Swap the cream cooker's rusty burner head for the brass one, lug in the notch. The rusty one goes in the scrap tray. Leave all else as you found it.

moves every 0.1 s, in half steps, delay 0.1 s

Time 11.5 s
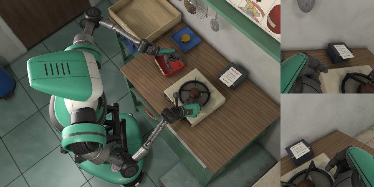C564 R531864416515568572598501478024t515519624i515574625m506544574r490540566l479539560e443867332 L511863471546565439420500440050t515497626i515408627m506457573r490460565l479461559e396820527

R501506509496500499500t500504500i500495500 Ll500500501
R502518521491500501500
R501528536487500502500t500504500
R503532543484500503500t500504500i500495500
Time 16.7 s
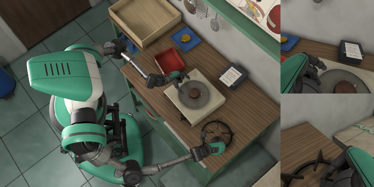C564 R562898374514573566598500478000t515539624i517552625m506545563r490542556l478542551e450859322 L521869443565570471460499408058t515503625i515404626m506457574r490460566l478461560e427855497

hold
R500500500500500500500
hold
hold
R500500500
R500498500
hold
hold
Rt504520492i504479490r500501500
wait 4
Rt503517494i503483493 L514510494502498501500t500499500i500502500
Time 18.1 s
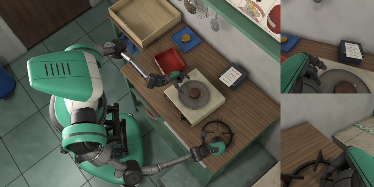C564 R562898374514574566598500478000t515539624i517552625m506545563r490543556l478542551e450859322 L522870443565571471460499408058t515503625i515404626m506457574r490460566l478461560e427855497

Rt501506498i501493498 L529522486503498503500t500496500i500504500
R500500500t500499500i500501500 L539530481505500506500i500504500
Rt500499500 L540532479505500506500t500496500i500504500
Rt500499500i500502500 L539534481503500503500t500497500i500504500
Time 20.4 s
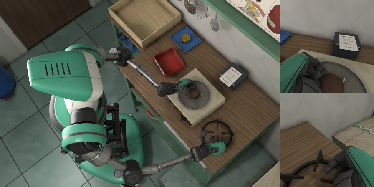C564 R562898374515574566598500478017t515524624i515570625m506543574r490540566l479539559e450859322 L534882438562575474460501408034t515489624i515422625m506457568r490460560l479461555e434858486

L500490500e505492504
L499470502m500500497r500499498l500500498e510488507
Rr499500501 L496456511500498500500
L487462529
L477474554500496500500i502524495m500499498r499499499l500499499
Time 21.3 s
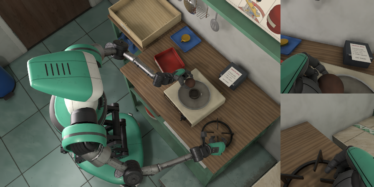C564 R562898373514574566598500478017t515524624i515570625m506543574r489540566l478539559e450859322 L528875453563575477464501407035t514489624i514422625m506456563r490459557l479460552e427855498

L454504601500492500500e431466567
L456512601500492500500r500499499l500499500e430460562
L456524600499492502500e432458556
L458538594499492502500e435458549
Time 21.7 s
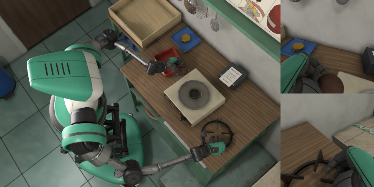C564 R562898374514573566598500478017t515524624i515570625m506543574r490540566l479539559e450858322 L518876473564574480469501405035t514489624i514422625m506455563r490458556l478459551e413848512

L460550588500492500500e442460538
L462554580500492500500
L467552572500492500500
L474542557
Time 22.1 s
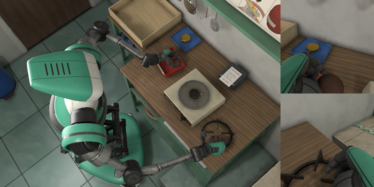C564 R562898374514574566598500478017t515524624i515570625m506543574r490540566l479539559e450859322 L511885491565574483474501403035t514489624i514422625m506455563r490457556l478458551e401840520

L481530540500496500500
L488518526
Rr499499500
hold
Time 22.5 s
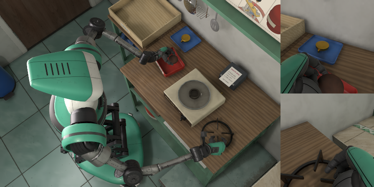C564 R562898374514574566598500478017t515524624i515570625m506543574r490540566l479539559e450859322 L507892500565574485477500403035t514489624i514422625m506455563r490457556l478458551e397836522

hold
hold
L498514499
Rr500501500 L496530501
L494542500
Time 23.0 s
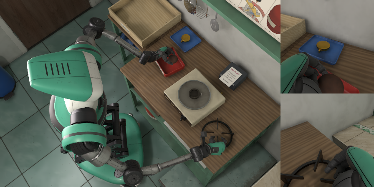C564 R562898374514574566598500478017t515524624i515570625m506543574r489539566l478539559e450859322 L506893501565574485477501403035t514489624i514422625m506455563r490457556l478458551e397837522

Rr501501500 L496542501
L498542499
L498538499
L500528500
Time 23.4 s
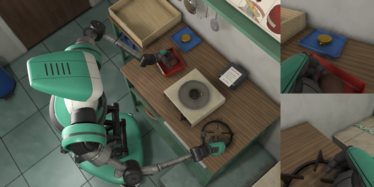C564 R562898374514574566598500478017t515524624i515570625m506543574r490540566l479539559e450859322 L506902501565574485477500403035t514489624i514422625m506455563r490457556l478458551e397841520

L500516500e505506497
L500508500e504500499
hold
hold
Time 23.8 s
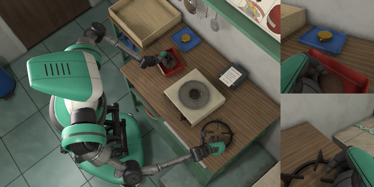C564 R562898374515574566598500478017t515524624i515570625m506543574r490540566l479539559e450859322 L506906501566574485477501403035t515489624i515422625m506455563r490457556l478458551e397842519

hold
hold
L500500500500500500500
Rr499500500
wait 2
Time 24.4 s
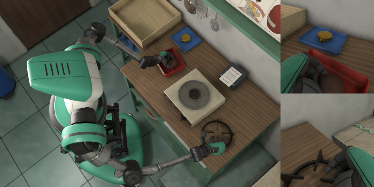C564 R562898374515574566598500478017t515524624i515570625m506543574r490540566l479539559e450859322 L506906501566574485477501403035t515489624i514422625m506455563r490457556l478458551e397842519

L500498500t500476496
hold
hold
L500500500
L500498500
Rr501499500
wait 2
L498502499499500502500t501481497i503520496
L498506499501500504500t500493499i501508499
Rr500501500 Lt500501500i500499500
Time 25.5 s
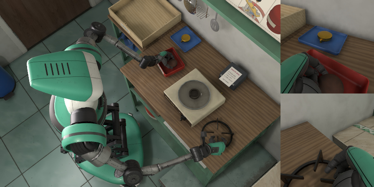C564 R562898374514574566598500478017t515524624i515570625m506543574r491539566l479539559e450859322 L506905501565574485477501403035t514489624i514422625m506455563r490457556l478458551e397842519

L501502498t500501500
L501484498t499501500i499498500
Rr499500500 L500462500499500497500t500502500i500498500
Rr499500500 L501438504500500500500t500505500i500494500m500500501r500500501l500500501
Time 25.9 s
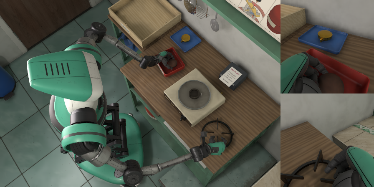C564 R562898374515574566598500478017t515524624i515570625m506543574r491540566l479539559e450859322 L506905501564575485477501403039t514491624i514420625m506455563r490457556l478458551e397842519

L503428511502502507500t501509500i501489500m500501505r500500503l501502503
L514436536503504511500t501511500i500487500m500502507r500501504l500501503
L522458563503504511500t501507500m500502508r500502507l501502505
L527476588503504511500i500495500m500500506r500501504l500501503
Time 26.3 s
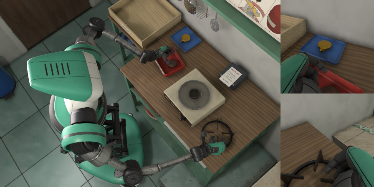C564 R562898374515573566598500478017t515524624i515570625m506543574r490540566l479539559e450859322 L507892504561578485476501403051t514499624i515410625m506456567r490458559l478460553e397835523

L528484599503504511500m500500505r500499503
L531488604502504513500r500500502l500500502
L531492604504504514500e518488502
Rr500500501 L531492602505504512500
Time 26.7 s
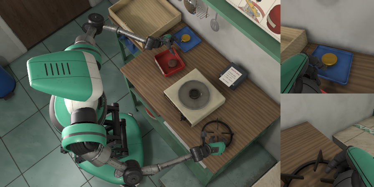C564 R562898374515574566598500478017t515524624i515570625m506543574r490540566l479539559e450859322 L512889523554583485473500404057t515502624i515405625m506457574r490458563l478461557e398830525

L529496601505504512500r500500502l501500502
L526500590503502511500r500500502
L522500576503502509500r500501501
L518500556504502508500
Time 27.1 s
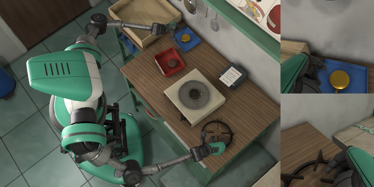C564 R562898374515573566598500478017t515524624i515570625m506543574r490540566l479539559e450858323 L518889543546588485471499404057t515502624i515405625m506457574r490459566l479461559e404830524

Rr501500500 L511498539
L506498521
hold
Rr500500499
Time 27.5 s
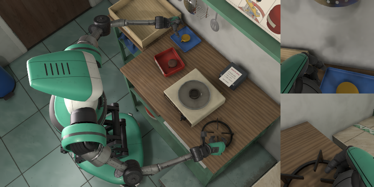C564 R562898374515574566598500478017t515524624i515570625m506543574r490540566l479539559e450858323 L520889551543589486470500405057t515502624i515405625m506457574r490460566l479461560e408832522

hold
hold
L509516492501498503500t500494500i500505500
Rr499500500 L519532487503496505500
L527546481503496505500t500494500
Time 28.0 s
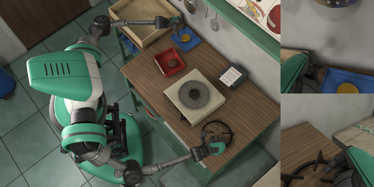C564 R562898374514574566598500478017t515524624i515570625m506543574r490540566l479539559e450858323 L520889551543590487470500405055t515501624i515405625m506457574r490460566l479461560e409833522

L527546481503494505500t500494500i500505500
Rr500500501 L525548481503494505500t500494500i500505500
L524544484t500494500
L516538490t500495500i500505500
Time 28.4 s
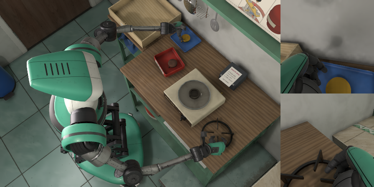C564 R562898374515574566598500478017t515524624i515570625m506543574r490540566l479539559e450858323 L526899548539591490474500404044t515493624i515412625m506457574r490460566l479461560e416839516

L509528497502498501500t500495500i500505500
L504514499t500496500i500505500
Rr500501500 Lt500501500i500505500
Lt500501500i500501500
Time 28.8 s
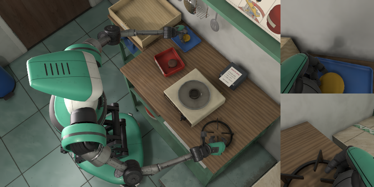C564 R562898374515574566598500478017t515524624i515570625m506543574r490540566l479539559e450858323 L528905547539592491475501403037t515489624i515418625m506457574r490460566l479461560e421842512

Lt501492500i501508500m500500499r500500499l500500499
Lt501482498i502517498m500500497r500500497l500500497
Lt501476497i502523496
Lm500500497r500500497
L500500500t501476496i502524495m500500497r500500497l501499498
